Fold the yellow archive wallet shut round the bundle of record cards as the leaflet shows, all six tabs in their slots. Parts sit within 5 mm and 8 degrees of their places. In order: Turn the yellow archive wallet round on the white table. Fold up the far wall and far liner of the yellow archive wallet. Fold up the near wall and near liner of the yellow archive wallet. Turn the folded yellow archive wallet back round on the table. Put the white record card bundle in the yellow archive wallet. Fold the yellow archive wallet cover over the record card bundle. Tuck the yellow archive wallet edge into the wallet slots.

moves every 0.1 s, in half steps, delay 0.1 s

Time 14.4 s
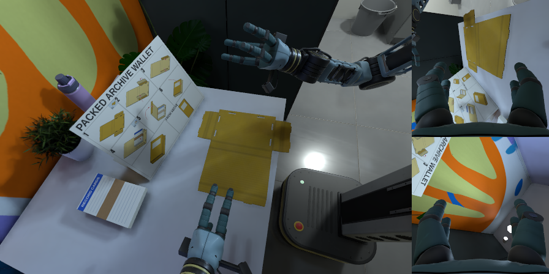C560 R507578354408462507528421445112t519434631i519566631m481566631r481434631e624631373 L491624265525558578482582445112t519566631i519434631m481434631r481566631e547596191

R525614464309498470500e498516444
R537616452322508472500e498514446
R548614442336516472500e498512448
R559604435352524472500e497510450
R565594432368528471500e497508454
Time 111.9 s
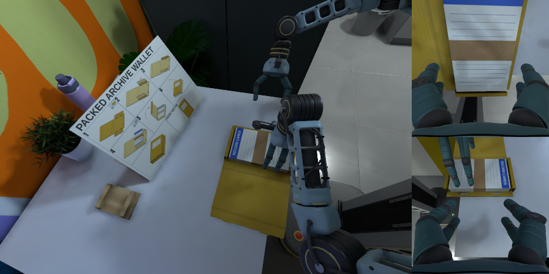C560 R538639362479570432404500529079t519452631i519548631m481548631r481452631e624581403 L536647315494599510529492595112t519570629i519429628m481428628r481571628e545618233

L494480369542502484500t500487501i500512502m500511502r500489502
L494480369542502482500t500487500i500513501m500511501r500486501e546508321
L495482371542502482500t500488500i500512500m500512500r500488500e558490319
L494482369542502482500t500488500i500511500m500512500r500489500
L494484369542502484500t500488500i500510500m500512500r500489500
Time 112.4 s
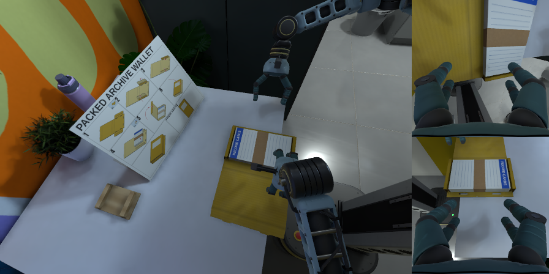C560 R538639361479570432404500529079t519452631i519548631m481548631r481452631e624581403 L535643289507591540527460587088t519551631i519447632m481444631r481553631e555620196

L494482369542502484500t500488500i500511500m500512500r500489500
L497482371544502483500t500488500i500511500m500512500r500489500
L495480371544502483500t500488500i500511500m500512500r500489500e602424388
L493480372544502485500t500495500i500511500m500512500r500489500e605444421
L493482372544502485500i500505500m500506500r500495500e603472456
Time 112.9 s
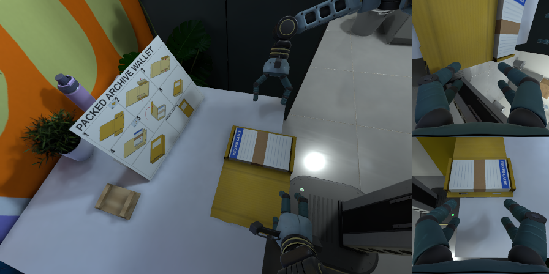C560 R538639361479570432404500529079t519452631i519548631m481548631r481452631e624581403 L534639265518575564522434572059t519535631i519460632m481459631r481540631e572609171

L494496394536502486500t500492498i500512498m500512498r500488498
L498516434t500498500i500504500m500504500r500496500
L499536470510500497500t500490498i500515497m500515497r500485497
L500548490t500502501i500499501m500499501r500501501
L499558492i500498500
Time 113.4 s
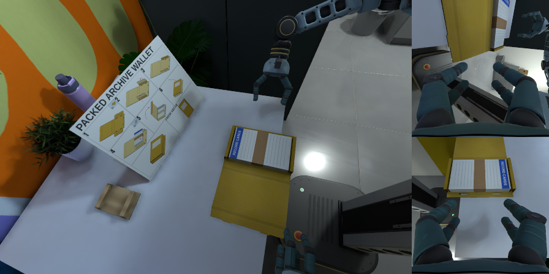C560 R538639361479571432404500529079t519452631i519548631m481548631r481452631e624581403 L533639247524557578517418555040t519528630i519472631m481472631r481528631e586606166

L498572488i500494501m500494501r500506501
R497500478498500500500 L498580486
R485500442494500501500 L501584492
R476502409490500503500 L503572506
R469500391488500504500e458524490 L507556521
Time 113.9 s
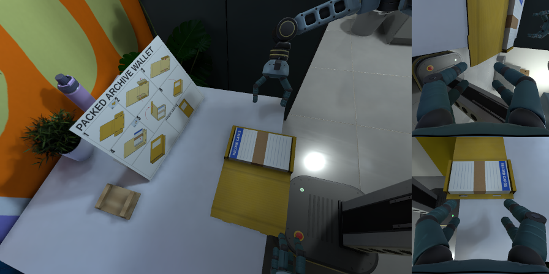C560 R538639358479570431404500529079t519452631i519548631m481548631r481452631e623582403 L533654246524557579517418555044t519530631i519470631m481470631r481531631e587610169

R469500385488500504500 L514534538
R468500383486500504500 L519514556
R468500383486500504500 L519496560
R468500383486500504500 L515482548
R468500383487500506500 L510472529
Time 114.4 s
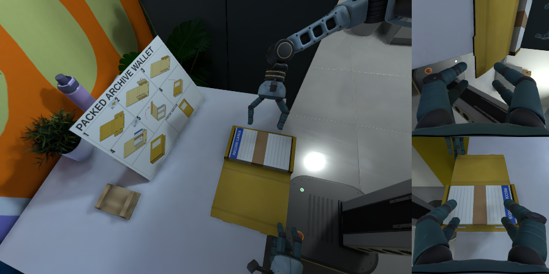C560 R530640334478563426404501528079t519452631i519548631m481548631r481452631e613589400 L535662254524557578517418555044t519530631i519470631m481469631r481531631e586614173

R468500383487502506500 L506462513
R468502383489502506500e438532465 L501460504
R468502383488502504500 L496464501
R474500405490500503500 L494474499
R485498440492500503500
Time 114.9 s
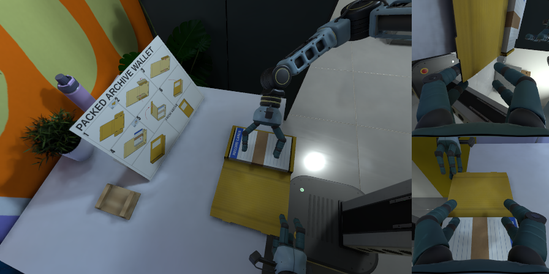C560 R523640310476556420404500529079t519452631i519548631m481548631r481452631e601596393 L536655257523558578517418555045t519530631i519469631m481469631r481531631e586613172

R494498475 L498494500
hold
Li500501500
hold
hold
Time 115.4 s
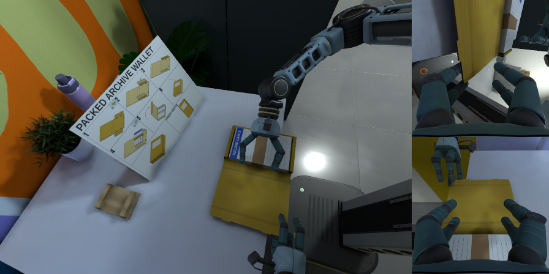C560 R521640302476553419404500529079t519452631i519548631m481548631r481452631e597599390 L535653257524558578517418555045t519530631i519469631m481469631r481531631e585613172

L502498500
R497504480 L490498501
R486514446 L469500507
R475522413 L443502511
R470528393 L423504512
R469530391e433520431 L413504513
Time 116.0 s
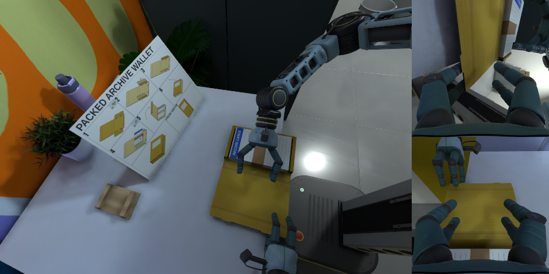C560 R518642293476553418404500528079t519452631i519548631m481548631r481452631e592601386 L529653259524557578517418555045t519530631i519469631m481469631r481531631e581614173

R475530399 L411502515
R480530420 L423502514
R488532449 L443500511
R496532472 L467500507
R500532490 L484498504
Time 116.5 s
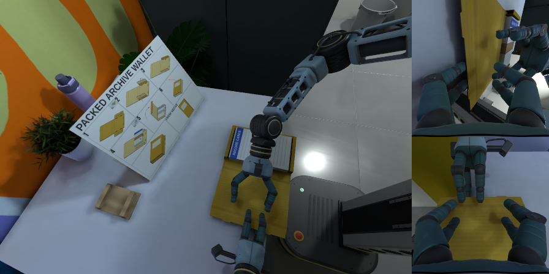C560 R513649276476553419404500529079t519452631i519548631m481548631r481452631e581605373 L512654261524557578516418555044t519530631i519470631m481469631r481531631e568618182

R502532498
R502532500
R502530502
R502530502 Lm500501500
R502530502 L502496502t500502500i500499500m500499500r500502500
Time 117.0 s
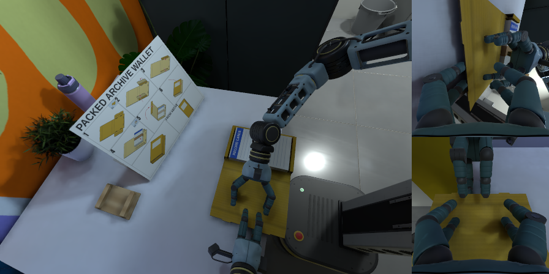C560 R513655275475552418404500529079t519452631i519548631m481548631r481452631e582609369 L511654261524558578517418555046t519530631i519468631m481468631r481531631e566618183

L503494506i500499499
Rr500500501 L503490510t500504500i500497499m500498500r500503500
L504482514m500499500
L507478519t500504500i500498499m500498500r500504500
L508474527498500500500t500502500m500501500r500503500
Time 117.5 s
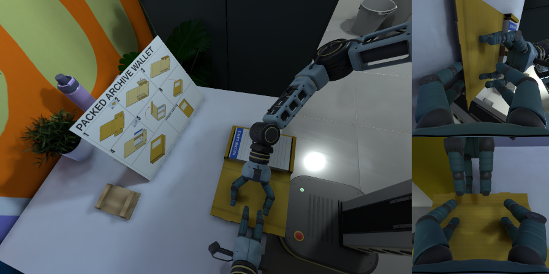C560 R512656275475552418404500529079t519452631i519548631m481547631r481451631e582610369 L512653263523558578517418555057t519534631i519461631m481461631r481533631e566618184

Rr500501501 L511476533494500501500t500503500i500502500m500503500r500504500
Rm500502501 L512480541486500504500i500506500m500506500
L515488544482500505500t500504500i500506501m500507500r500504500
Rm500502501 L515496548481500505500i500508501m500508500
Rr500501501 L515506546481500505500t500504500i500507501m500507500r500504500
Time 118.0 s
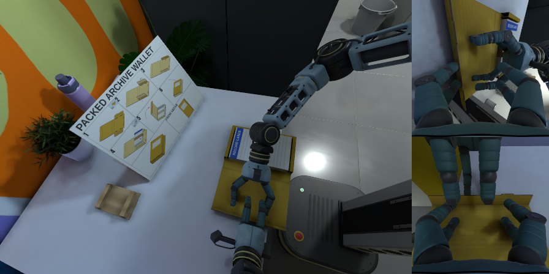C560 R512656275475552418404500529079t519452631i519548631m481547631r481452631e582609369 L513649268522565573519424562066t519538631i519456630m481456631r481538631e563618184

Rm500502500 L515514544481500505500m500507501
Rm500503500 L512514537484500504500i500506501m500507501
Li500507501
Rr500501501 L507508519498500500500i500508501m500508501
Lm500509501
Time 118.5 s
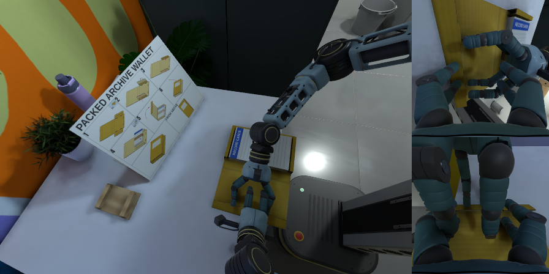C560 R513656275476552418404500529080t519452631i519548631m481548631r481452631e582609369 L515651274519575563522434572067t519541631i519458631m481457631r481540631e560618187

Li500506500m500508500
Rt500500501 Li500499500m500509501
Rr500500501 Li500496500r500504501
L500500500506500499500t500502500i500494500m500504501r500507501
L496490484516500496500i500493499m500501500r500508500
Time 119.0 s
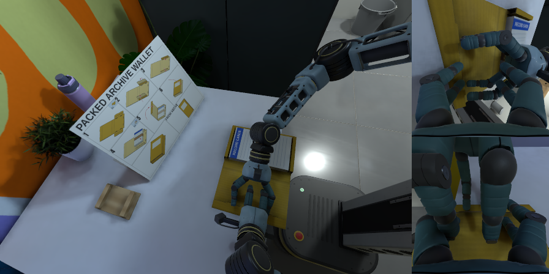C560 R513656275476552418404500528081t519451631i519548631m481549631r481453631e582610369 L515651275519575564522434572062t519541631i519463631m481464631r481538631e559618188

Rr500499501 L493486467523500492500i500492500m500498500r500509500
L495490450527500492500i500492499m500496500r500509499
Rm500502500 L505500439527500492500i500497500m500494500r500505499
L522506430525500492500i500501500m500493500r500499500
R502514502 L548506428519500495500r500497500
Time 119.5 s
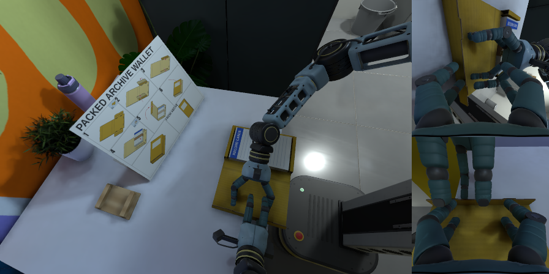C560 R513656275476552418404500528080t519452632i519548631m481548631r481452632e582610369 L515649266522563574518422560072t519543631i519455631m481461631r481547631e564617183

R504500501 L578506430r500496500
R505478509r500499500 L596510439
R510448527r500499500 L596518453
R518430554r500500499e517460560 L579532476
R529440587498500500500m500499499e541464573 L553548500
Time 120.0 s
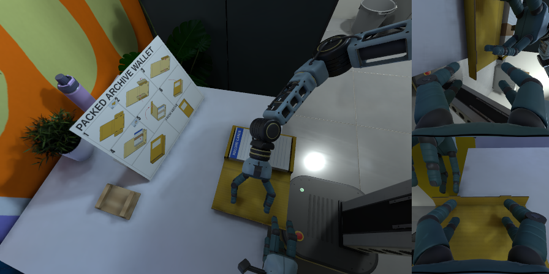C560 R513651277476553419404500529080t519452632i519548631m481549631r481452632e582608371 L530651253523557579517418555070t519543631i519457631m481457631r481543631e581612171

R535462612496500501500e566476577 L532552525
R537482628494500501500m500499500e582486573 L521540547
R540494633492498501500e589490566 L522520563
R543498635492498503500e590486557 L522502567
R543502635 L521486560
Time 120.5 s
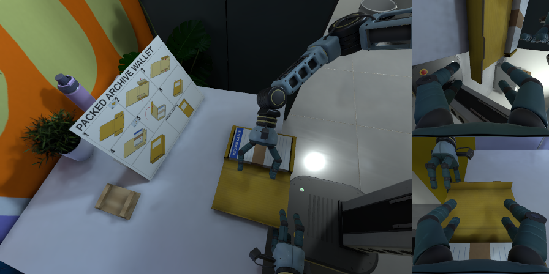C560 R520645301475550417404500529080t519452632i519548631m481549631r481452631e595602387 L537659261524557578517418555070t519543631i519457631m481457631r481543631e585614173

R543508635494500503500 L514472540
R538516618494500501500 L505462521
R527528587 L498456510
R516536552 L489446508
R508536523 L475436512
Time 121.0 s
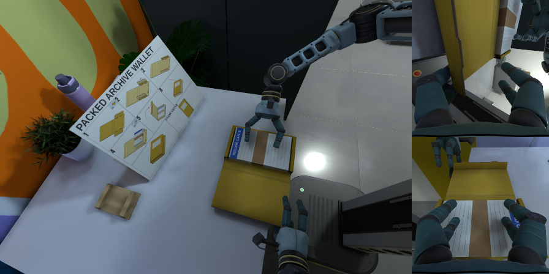C560 R528648325474547416404500529080t519452632i519548631m481549631r481452631e611600394 L539653267523558578517418555070t519543631i519457631m481457631r481543631e583615174

R505528507 L461422524
R502516502 L443412541
L434406558
Rm500499500 L432404575
L445406589e403518579
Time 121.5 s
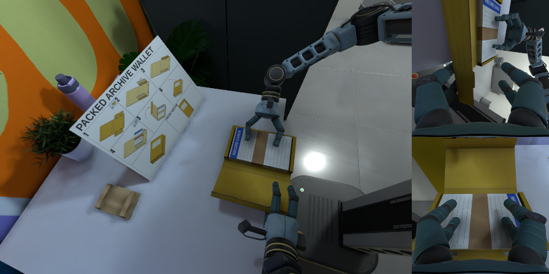C560 R528651326474546415404500529080t519452632i519548631m481549631r481452631e612601394 L529636275523558578517418555071t519543631i519456631m481456631r481543631e572616178

L467410602i500502500m500502500
L493420612
L514434617
L528452617
Rr500500501 L531470613i500502500m500503499
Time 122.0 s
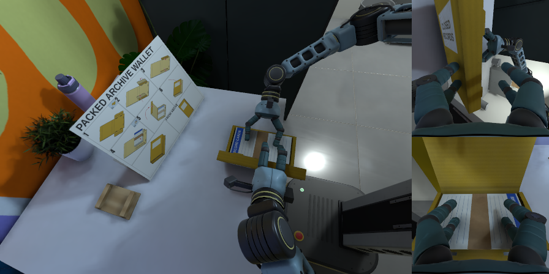C560 R528651326474546415404500529080t519452632i519548631m481548631r481452631e612601394 L525619297524558578517419556070t519543631i519456631m481456631r481543631e553619196

L528484591
L519492556i500503500
Lm500502500
R504514501502500500500 L503498508
hold
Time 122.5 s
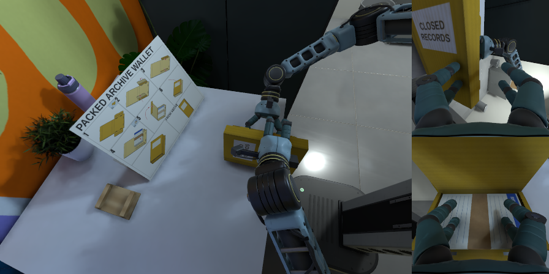C560 R528651326475546415404500529080t519452632i519548631m481548631r481452631e612601394 L529616311523558578517418555069t519543631i519458631m481458630r481543631e548620208

Rm500500501
Lm500501501
hold
L500502502
L499502504
Li500500501m500500501
Li500499500m500499500
hold
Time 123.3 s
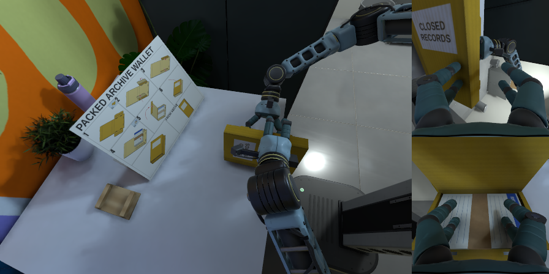C560 R528651327474546415404500529080t519452632i519548631m481548631r481452631e612601394 L529616311523558578517418555068t519543631i519458631m481458632r481543631e548620209

Rm500499500
hold
R502512502 L500502502
R503502504r500500499 L493506509
R505490509 L486510516
R514478536 L490514526
R523468569504500499500 L501520534500500500500
R533472596506500499500e539452529 L512528539
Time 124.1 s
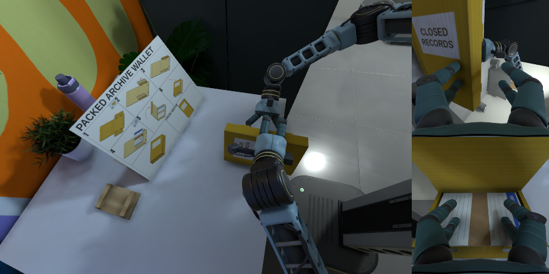C560 R529649330474547415404500529080t519452632i519548631m481548631r481452631e615598396 L527619315524558578517418555069t519543631i519458631m481457631r481543631e547620212

R537484610506500499500m500500499 L516538538
R531498600508500497500 L514550536i500499500
R524510581508500497500m500501500r500500501 L511558533m500499499
R516518550508500497500 L508562523
R510524527 L506564513
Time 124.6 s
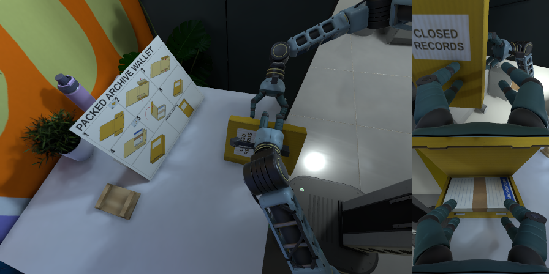C560 R535647350475552418404500529080t519452632i519548631m481548631r481452631e621592400 L529628322524558578517418555069t519543631i519457631m481458631r481543631e550623216

R505528505 L503560504i500499500m500499500
R501528494 L502554498
R498526486 L501546492
R495522482 L499540490i500497500m500499501
R495516479 L499534492m500498501
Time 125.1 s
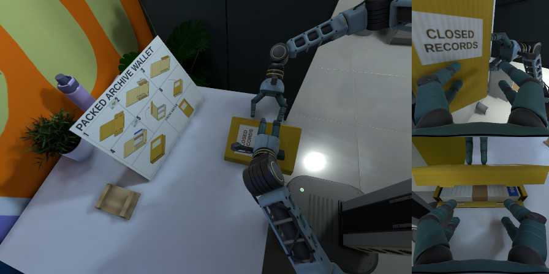C560 R536652352475553419404500529080t519452632i519548631m481548631r481452631e620594399 L529638323524558578517418555068t519543631i519459631m481459631r481543631e553625216

R494512475 L499530494
R491506469 Li500496500m500496500
R490502463 L501510496m500496500
R490500463 L501504496i500495500m500495500
R493498467 L499504494
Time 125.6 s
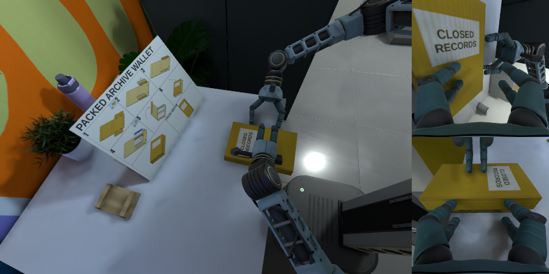C560 R534655346475553419404500529080t519452632i519548631m481548631r481452631e618596397 L529644323523558578517418555068t519543631i519459631m481459631r481543631e555626215

R494498475 L499506492m500495500
R497498482 L499508492i500495501
R496498486 L499510492
R496500486 L501512494i500494500m500494499
R496500486m500499500
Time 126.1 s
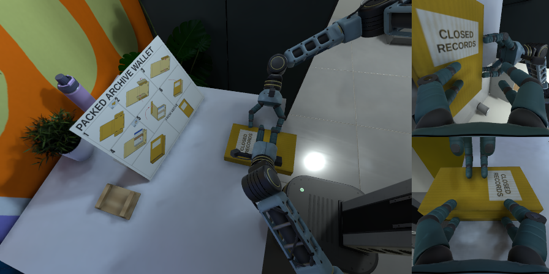C560 R533655342475553419404500529080t518452632i519548631m481549631r481452631e617597397 L529644322523558578517418555067t519543631i519460631m481460632r481543631e555626214

R496500486 Li500491500m500491499
R498500488 Li500489500m500489499
R498498488r500501500 Li500488500m500488500
R498498488 Li500487500m500488500
R498498488 Lm500487500
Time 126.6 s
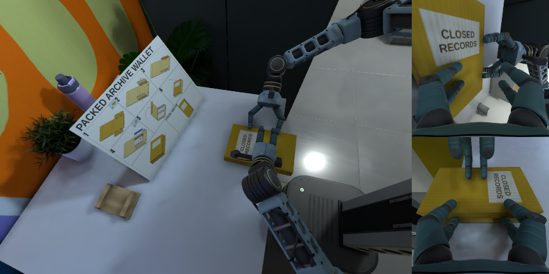C560 R532655341475554419404500529080t518452632i519548631m481548631r481451631e616598397 L529645321523558578517419556065t519543631i519461631m481461631r481543631e555626214

Rr500501500 Li500486499m500487499
Li500486499m500486499
L502508500i500485499m500486499
Rr500502500 Lm500485499
R502496498 Li500485499
R506496515 Li500484498m500484499
R514484538 L502502500
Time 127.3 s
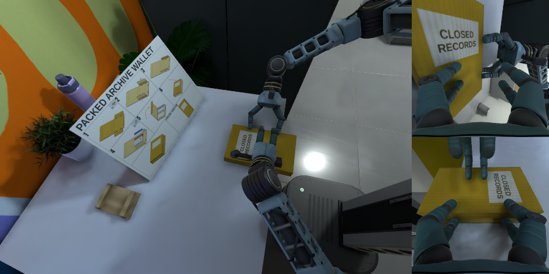C560 R533655341475553419404500529080t518452632i519548631m481548631r481452631e616597397 L529645321523558578517418555067t519543631i519460631m481460631r481543631e555626214

R520464566 L502486498i500483498
R525438583r500499500 L497466482m500483498
R528418593 L487444451i500485498
R526422579 L478430420i500492499
R518446550 L472432395i500507501m500507501
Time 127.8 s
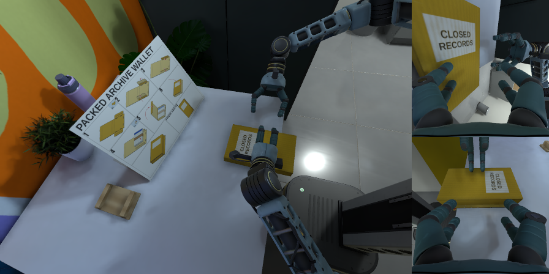C560 R537645356475553419405500530080t518452632i519548631m481548631r481452631e622591400 L527639317523558578517418555082t519543631i519445630m481445630r481543631e554625212

L469442385i500512502m500512502
L469454385i500512501m500512501
L474466405m500508501
R502498498 L485480440i500504500m500504500
Re496492503
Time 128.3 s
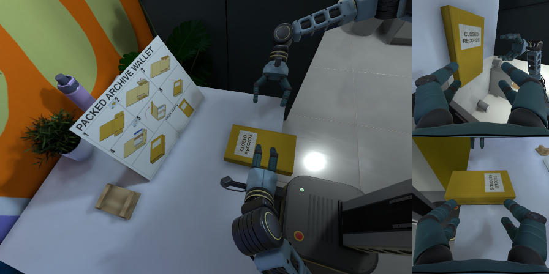C560 R538640360475553419404500529080t518452632i519548631m481548631r481452631e625587401 L521628295523558578517418555071t519543631i519456631m481456631r481543631e555619195

hold
hold
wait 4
L502498498
L501498496
hold
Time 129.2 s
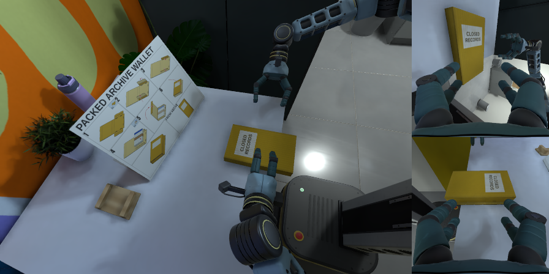C560 R538640360475553419404500529080t518452632i519548631m481548631r481452631e625586402 L520628294524558578517418555070t519543631i519457631m481457631r481543631e555619195

hold
hold
hold
hold
hold
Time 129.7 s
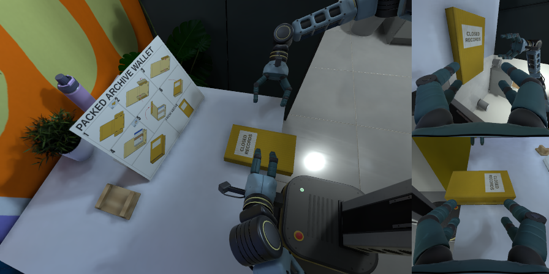C560 R538640360475553419404500529080t518452632i519548631m481548631r481452631e625586402 L520628293523558578517418555070t519543631i519457631m481457631r481543631e555619194

hold
hold
hold
hold
hold
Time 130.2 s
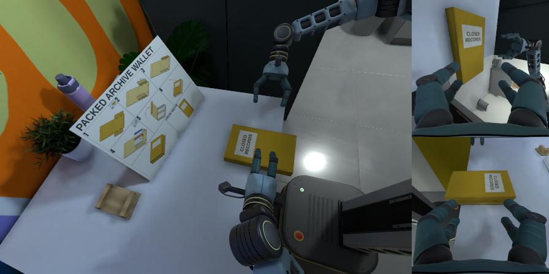C560 R538640360475553419404500529080t518452632i519548631m481548631r481452631e624586402 L520628293524558578517418555070t519543631i519457631m481457631r481543631e555619194

done
